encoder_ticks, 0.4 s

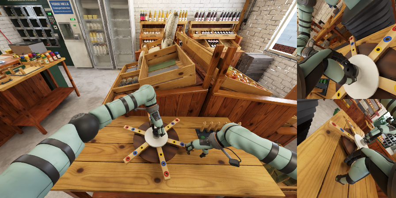R joints 27 68 -34 119 103 -66 -12, 389 -218 890, 0 0 -100, 31 95 0, 42, tips 13 12 105, 17 67 106, 4 67 105. L joints 80 15 -60 52 144 -113 -57, 476 -36 938, 1 -1 -100, 81 58 0, 35, tips 12 -14 105, 18 -62 106, 4 -62 105. Torso joints 272. Base. Head 1 32. Camera 134 -2 1413, 79 1 -61, 1 -100 0
2360,2817,1664,3397,3220,1292,1906,42,13,12,105,17,67,106,4,67,105,2957,2221,1363,2643,3684,762,1394,35,12,-14,105,18,-62,106,4,-62,105,272,0,0,2048,2057,2412

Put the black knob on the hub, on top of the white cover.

2358,2819,1665,3396,3221,1293,1903,42,13,12,105,17,67,106,4,66,105,2871,2404,1335,3019,3294,1247,1904,46,13,-9,105,18,-68,106,4,-69,105,272,0,0,2048,2057,2412
